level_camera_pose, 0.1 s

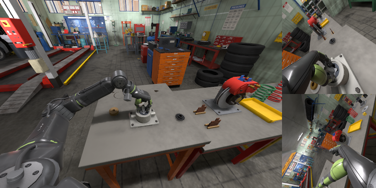R 458 145 44, -64 -7 76, 74 19 64, 96, tips 15 -12 123, 21 106 124, 4 106 125, -13 107 122, -28 104 102. L 14 382 385, 2 100 2, -97 2 -26, 25, tips 15 -26 124, 24 -65 125, 6 -66 125, -10 -41 59, -22 -41 53. Base. Head 23 36. Camera 465, 0 59 81, 100 0 0
R614536261436493576574519564096t500500500i500500500m500500500r500500500l500500500 L503595346502600502403502474025t500500500i500500500m500500500r500500500l500500500 B500500500 E500500

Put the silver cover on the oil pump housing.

L503595346502600502403502474029t500502500i500495500m501496500r500501505l500501503
